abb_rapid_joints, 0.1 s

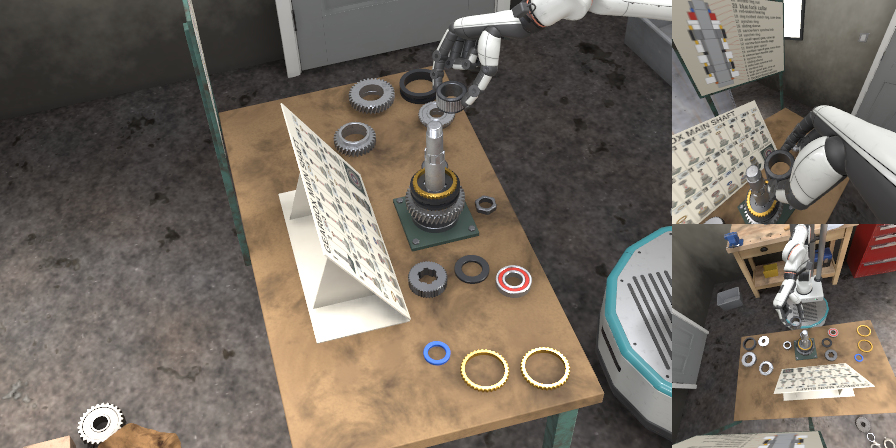R joints 8 5 73 -27 64 45, 729 -86 319, 48 32 -82, 56 -83 0, 34, tips 20 28 176, 22 101 178, 9 64 89, -14 61 79, -31 60 72. Torso joints 237. Camera 1065 1255 1510, -4 -66 -75, -98 15 -9
MoveAbsJ [8.4,5.0,72.7,-26.9,63.5,45.0], vmax, fine, tool0;
g_MoveTo 33.6;
Set_thumb [20.2,27.6,176.5];
Set_index [21.6,100.9,178.3];
Set_middle [8.9,64.2,89.3];
Set_ring [-14.4,60.6,79.4];
Set_little [-31.2,59.6,72.1];
Set_torso [237.3];

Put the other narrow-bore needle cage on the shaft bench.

MoveAbsJ [10.4,0.4,84.3,-25.3,55.3,48.3], vmax, fine, tool0;
g_MoveTo 18.2;
Set_thumb [24.3,60.3,168.8];
Set_index [25.8,66.4,168.1];
Set_middle [8.9,64.3,89.3];
Set_ring [-14.7,60.6,79.6];
Set_little [-30.6,59.5,72.2];
